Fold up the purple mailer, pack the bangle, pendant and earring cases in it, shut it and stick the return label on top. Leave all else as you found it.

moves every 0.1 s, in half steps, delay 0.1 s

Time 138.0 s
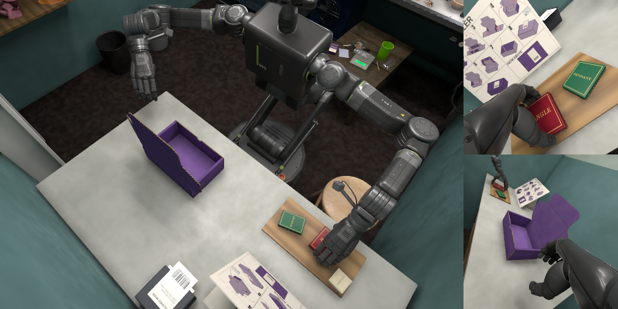C560 R434700426505597475518475405051t514514624i521580625m504580625r488581622l473583609e429697528 L578731302500600500572500570078t516500625i521407625m504407625r487407622l472410609e647690376

L499488502t501460496i500524499
L501476503t500462496i500523499r501506500
L501456503t500464497m500510500
L501434503i500522500r500506500
L499412502t500465497i500521500
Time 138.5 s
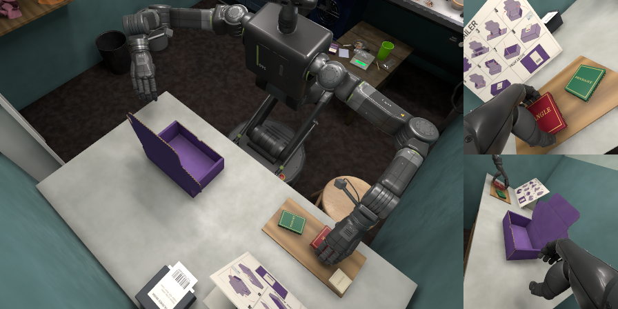C560 R434700426505597475518475405051t514514624i521580625m504580625r488581622l473583609e429697528 L578726302500600500572500570078t516500625i521407625m504407625r488407622l472410609e647690376

L499418502
L499450502
L500482504
hold
L501496503
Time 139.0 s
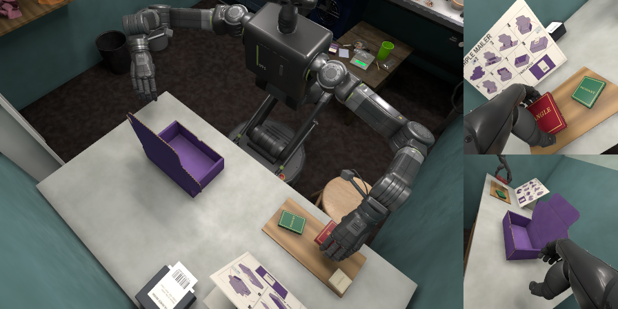C560 R434700426505597475518475405051t514514624i521580625m504580625r488581622l473583609e429697528 L578714302500600500572500570078t516500625i521407625m504407626r487407621l472410609e644691373

L497496505
L471482528e496496496
L441464556
L418460571
L409468576500498500500t499465497m501509499
L405480574
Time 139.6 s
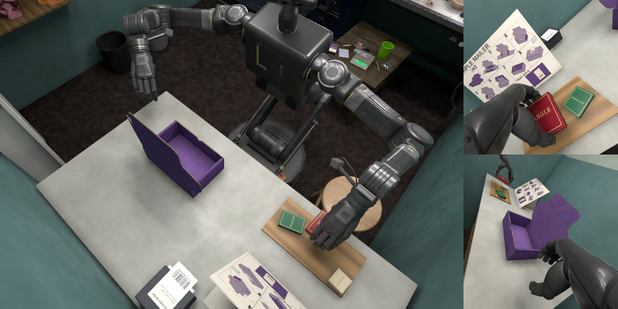C560 R434700426505597475518475405051t514514624i521580625m504580625r488581622l473583609e429697528 L566709312500600500572500570078t516500625i521407625m504407626r487407621l472410609e640693370

L404488573500498500500
L405494571
L405494571500498500500
L403494570e421514465
L403496570
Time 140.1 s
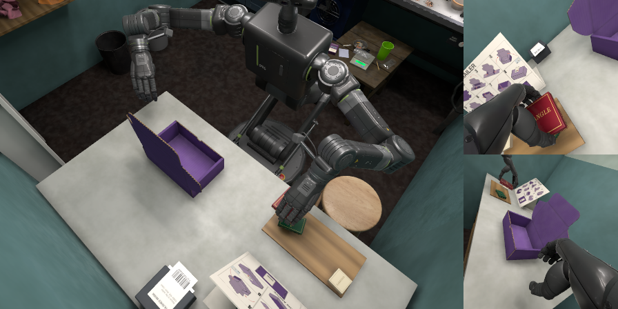C560 R434700426505597475518475405051t514514624i521580625m504580625r488581622l473583609e429697528 L542707329500600500570500571078t515500625i521407625m504407625r487407621l472410609e623698361

L403498570500498500500
L403496570
L403496570
L403498570
L403498570500498500500
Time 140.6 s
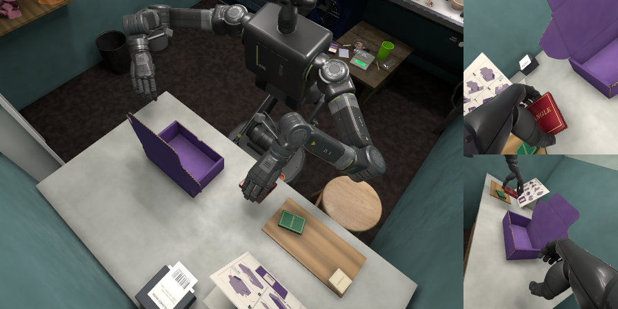C560 R434700426505597475518475405051t514514624i521580625m504580625r488581622l473583609e429697528 L520706344500600500569500572078t515500625i521407625m504407625r487406621l472410609e604700356

L403498570e394484499
L403498570e403470503
L404498568499498502500e403468510
L405496569e405462516
L405498569501498503500e404464522
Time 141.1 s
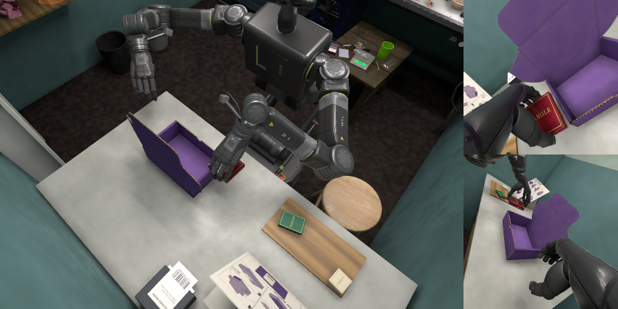C560 R434700426505597475518475405051t514514624i521580625m504580625r488581622l473583609e429696528 L493707362500600500568500573078t515500625i521407625m504407625r487406621l472410609e574694356

L405498567502498501500e401472529
L404498568e396482540
L404496568499498502500e398484548
L406498567499498502500e408472550
L413506558e422468549
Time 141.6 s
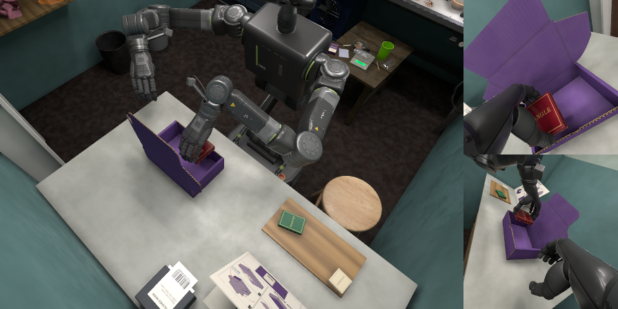C560 R434700426505597475518475405051t514514624i521580625m504580625r488581622l473583609e429696528 L469706378500600500567500574078t515500625i521407625m504407625r487406621l472410609e549688366

L423518542e438478543
L445544517499498502500
L469572496t500466498m500509500r501506500
L490590488
L500592491
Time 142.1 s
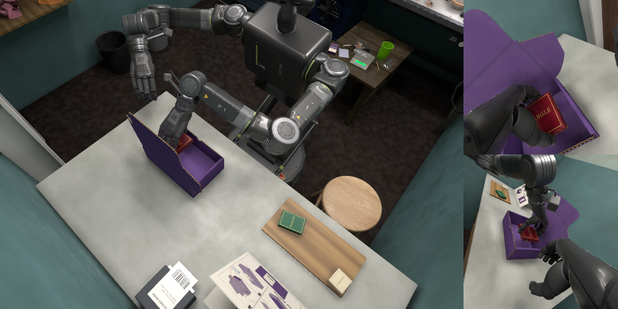C560 R434700426505597475518475405051t514514624i521580625m504580625r488581622l473583609e429697528 L454717385501600500566500575078t515500625i521407625m504407625r488406621l472410609e541690372

L504580497
L504560502t500465497
L504532502
hold
hold
